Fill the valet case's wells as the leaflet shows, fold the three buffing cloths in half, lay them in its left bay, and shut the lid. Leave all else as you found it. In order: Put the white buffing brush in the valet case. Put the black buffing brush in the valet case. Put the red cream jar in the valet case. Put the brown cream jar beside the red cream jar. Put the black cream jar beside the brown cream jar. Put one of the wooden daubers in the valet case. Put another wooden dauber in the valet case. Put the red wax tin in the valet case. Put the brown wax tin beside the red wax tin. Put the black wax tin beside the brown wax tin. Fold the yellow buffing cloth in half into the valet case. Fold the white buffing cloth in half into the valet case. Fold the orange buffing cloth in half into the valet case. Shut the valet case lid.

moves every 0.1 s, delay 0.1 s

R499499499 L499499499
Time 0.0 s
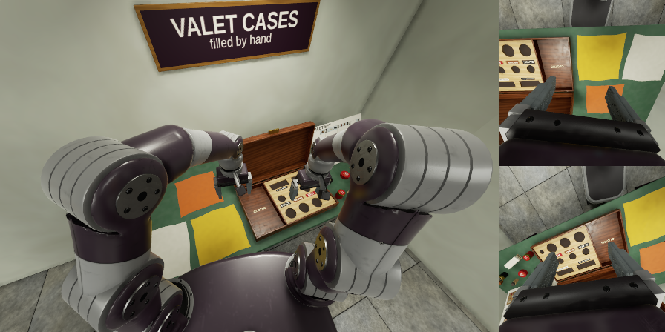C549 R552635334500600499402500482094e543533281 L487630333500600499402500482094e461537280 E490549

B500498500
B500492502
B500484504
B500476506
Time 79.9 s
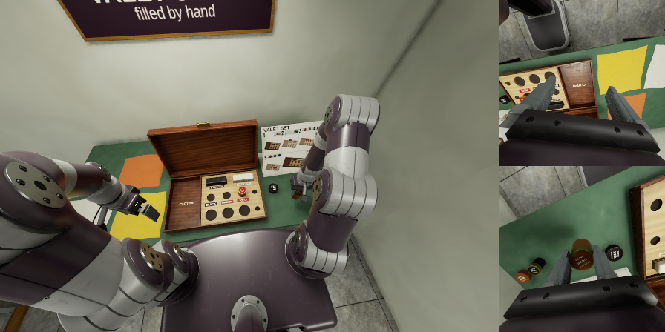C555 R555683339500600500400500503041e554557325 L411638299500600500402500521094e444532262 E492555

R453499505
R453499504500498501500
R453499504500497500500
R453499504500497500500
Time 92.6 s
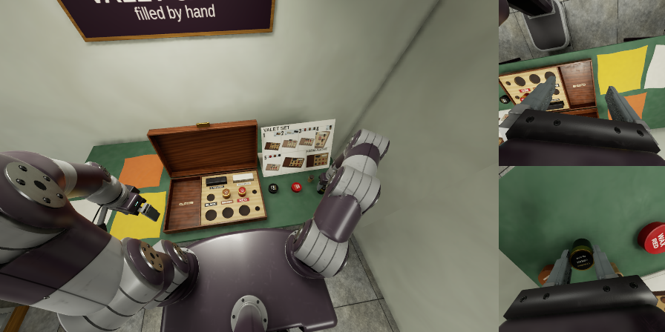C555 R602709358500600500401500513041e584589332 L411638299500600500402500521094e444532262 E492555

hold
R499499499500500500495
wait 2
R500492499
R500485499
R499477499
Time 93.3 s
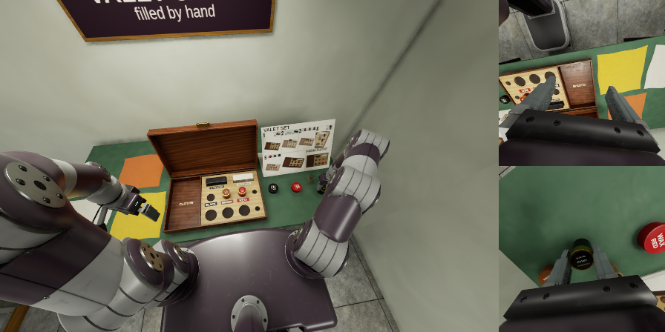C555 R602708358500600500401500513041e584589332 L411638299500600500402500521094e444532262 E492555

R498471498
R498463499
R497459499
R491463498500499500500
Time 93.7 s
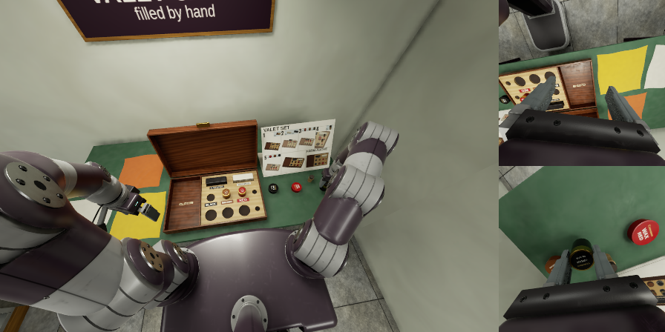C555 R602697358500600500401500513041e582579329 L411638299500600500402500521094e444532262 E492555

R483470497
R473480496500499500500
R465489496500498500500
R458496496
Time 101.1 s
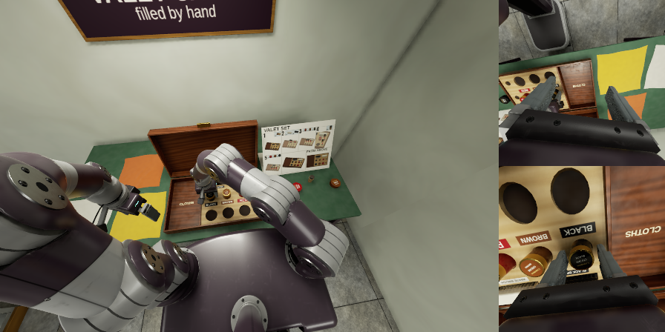C555 R450702345500600501401500486056e484590318 L411638299500600500402500521094e445532262 E492555

R501479499
R502473499
R507469500
R513470502500501500500
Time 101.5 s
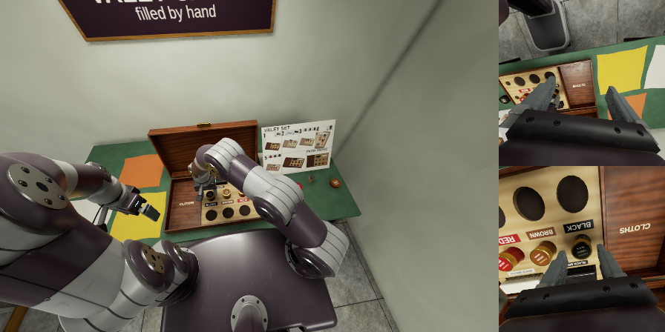C555 R450693345500600501401500485056e485583316 L411638299500600500402500521094e445532262 E492555

R524477504
R534487507499502499500
R541495509500503499500
R545498509500503500500
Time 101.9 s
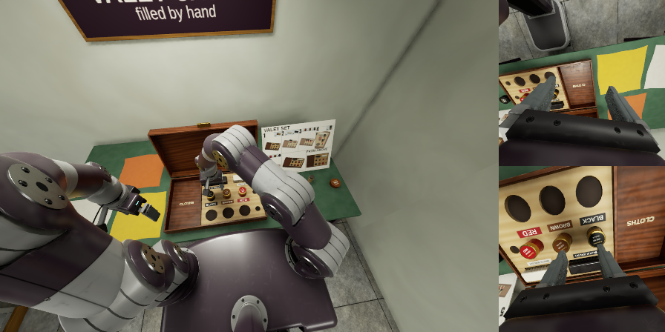C555 R461684348500600500401500488056e492573317 L411638299500600500402500521094e445532262 E492555

R546499509500502500500
R546499509500502499500
R546500509500503499500
R546500509500503499497
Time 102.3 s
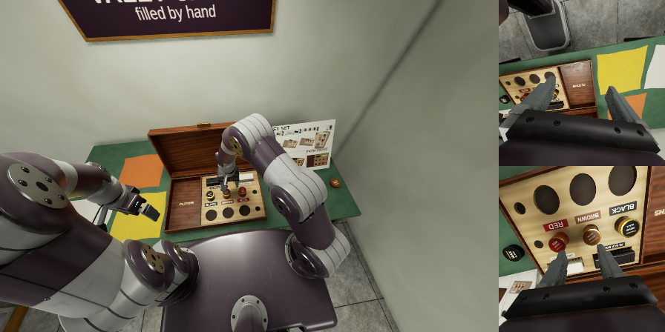C555 R477684351500600500400500491056e501568321 L411638299500600500402500521094e444532262 E492555

R546499510500503499500
R546499510
R546500510500502500500
R546500509500503500500
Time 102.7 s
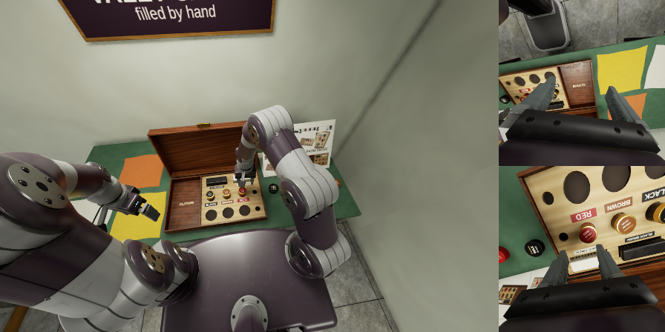C555 R498684355500600500400500495053e512565326 L411638299500600500402500521094e444532262 E492555

R546499509501503499500
R546499509501503499500
R546500509
R546500510500502499500
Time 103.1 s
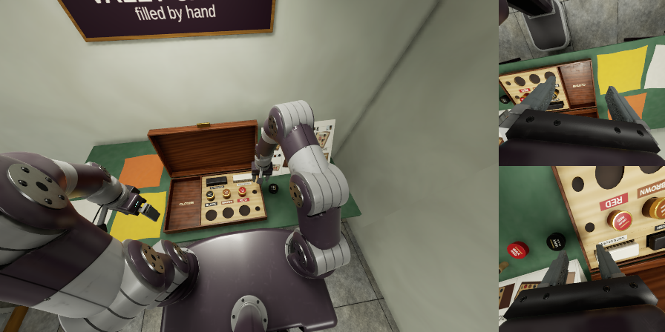C555 R517684359499600500400499499053e524564329 L411638299500600500402500521094e444532262 E492555

R546499510500503499500
R546499510500503499500
R546499509500502499500
R546500509500502499500
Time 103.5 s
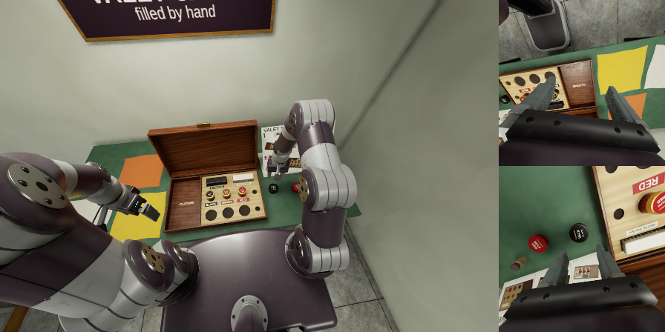C555 R536684363499600500400499502053e537564332 L411638299500600500402500521094e444532262 E492555

R546500509500503499500
R546499510501503499500
R546499510501502499500
R546499510500502499497
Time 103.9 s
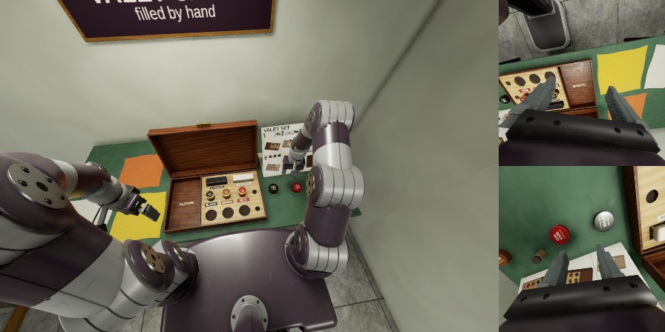C555 R554684367499600500400499506053e549566333 L411638299500600500402500521094e444532262 E492555

R546500509500503499500
R546499509500503499500
R546499509500502499500
R545500509500502499500
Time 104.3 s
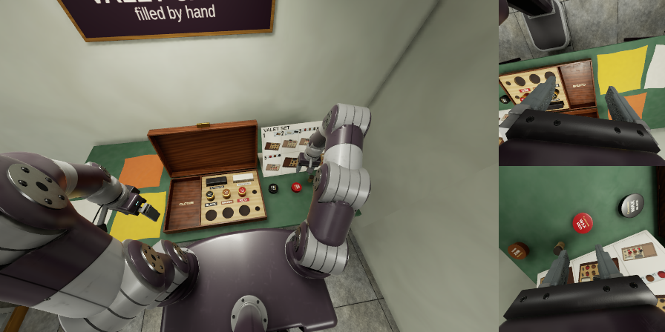C555 R573684371499600499400499510050e561569333 L411638299500600500402500521094e444532262 E492555

R539505508500502499500
R532511507501502499500
R520519504
R509524502
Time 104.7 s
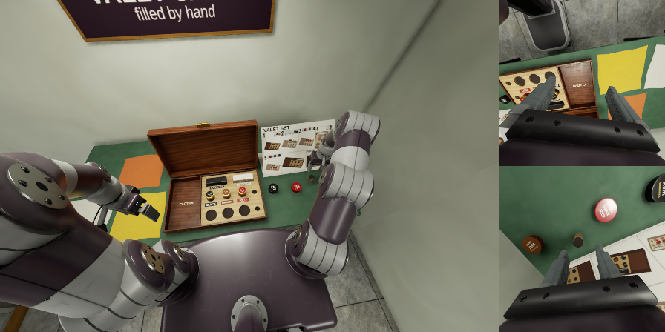C555 R587687375499600500401499512050e570575334 L411638299500600500402500521094e444532262 E492555

R502523500
R500517500
R500509499
hold
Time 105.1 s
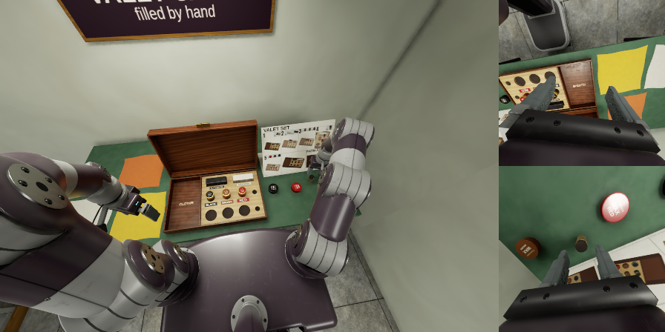C555 R590697375500600500401500512050e572583337 L411638299500600500402500521094e444532262 E492555

R499499499
hold
hold
hold
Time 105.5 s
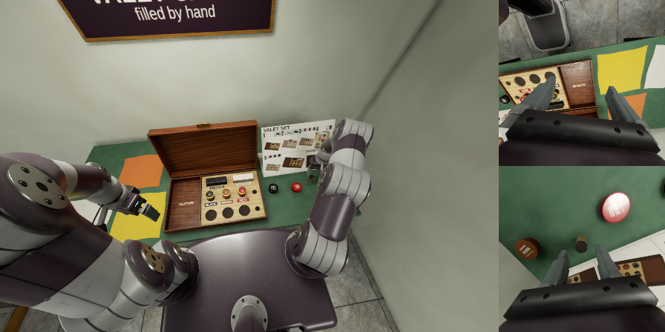C555 R589697375500600500401500512050e572583337 L411638299500600500402500521094e444532262 E492555

hold
R499499499
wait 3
R499501499
R500505499
R500509499
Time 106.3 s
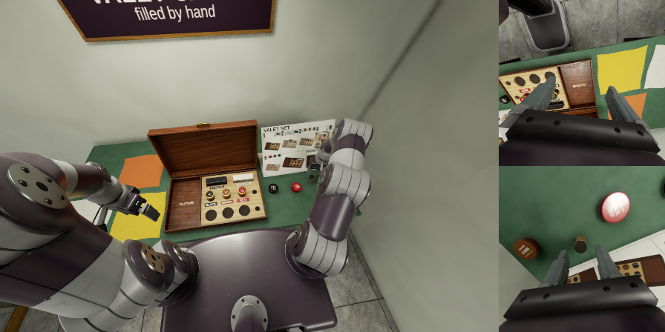C555 R589698375500600500401500512050e572584337 L411638299500600500402500521094e444532262 E492555

R500512499
R500515499
R500517499
R500516499
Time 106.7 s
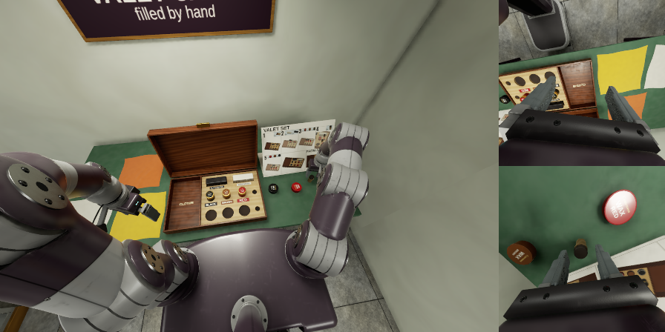C555 R589703375500600500401500512050e573588338 L411638299500600500402500521094e444532262 E492555

R500514499500500500500
R500510499
R500506500
R500503499
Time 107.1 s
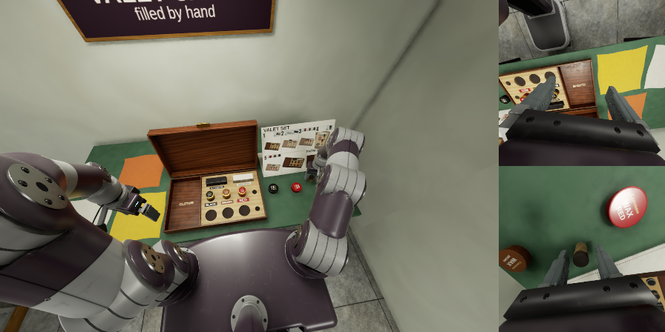C555 R589709375500600500401500512050e573594339 L411638299500600500402500521094e444532262 E492555

hold
hold
R500498499500500500496
hold
hold
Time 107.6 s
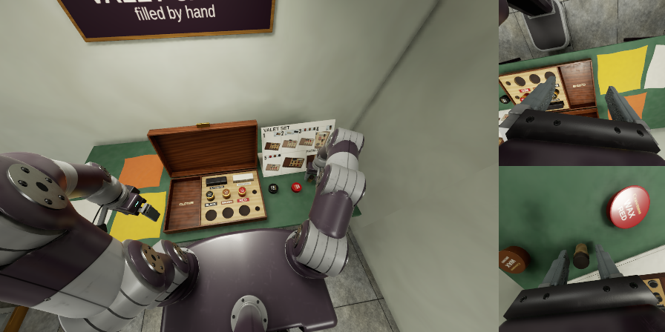C555 R590710375500600500401500512050e574595339 L411638299500600500402500521094e444532262 E492555

R499499500500500500496
hold
R500499499500500500496
hold
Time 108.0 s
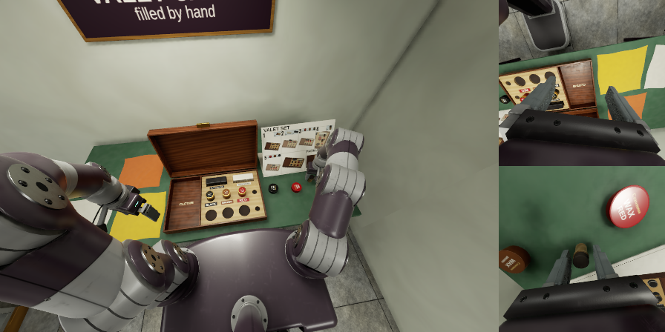C555 R589710375500600499401500512042e574595340 L411638299500600500402500521094e444532262 E492555

R500499499500500500496
hold
R499499499500500500496
hold
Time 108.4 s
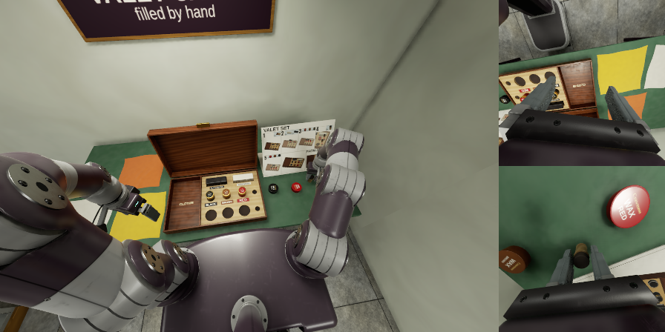C555 R590710375500600499401500512034e574595340 L411638299500600500402500521094e444532262 E492555

R500499499501500500496
hold
R500499499500500500496
hold
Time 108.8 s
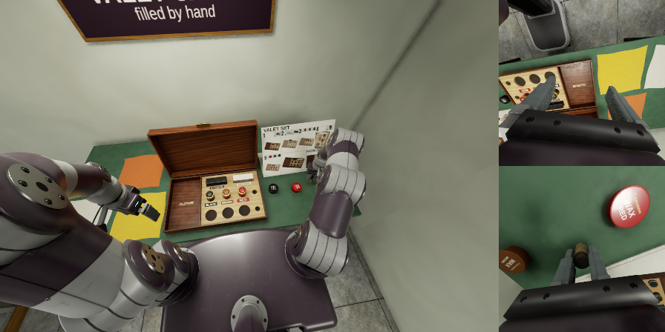C555 R590710375500600500401500512027e574595339 L411638299500600500402500521094e444532262 E492555

hold
hold
hold
R499492499
R499485499
